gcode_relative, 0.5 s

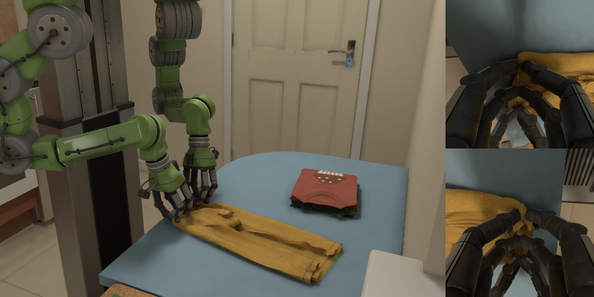R 248 -37 22, 17 24 -96, -99 0 -17, 1, tips 18 -4 147, 18 13 147, -18 5 147, -18 -5 147. L 249 54 23, 17 -24 -95, 98 0 17, 0, tips 18 8 148, 18 -8 148, -18 -6 147, -18 4 148. Base. Camera 861 -765 574, -51 78 -36, 84 55 0

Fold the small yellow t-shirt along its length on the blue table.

T1 G91 G1 X3.8 Y-0.2 Z15.9 A0.0 B0.0 C0.0 S0.0
T1 M100 (thumb) -0.7 -1.1 1.1
T1 M100 (index) 0.0 1.3 1.9
T1 M100 (middle) 0.0 1.2 1.7
T1 M100 (ring) 0.0 -1.5 2.1
T2 G91 G1 X3.1 Y0.2 Z15.1
T2 M100 (thumb) 0.0 -1.2 -1.6
T2 M100 (index) 0.0 1.6 -2.1
T2 M100 (middle) 0.0 1.6 -2.1
T2 M100 (ring) 0.0 -1.7 -1.9
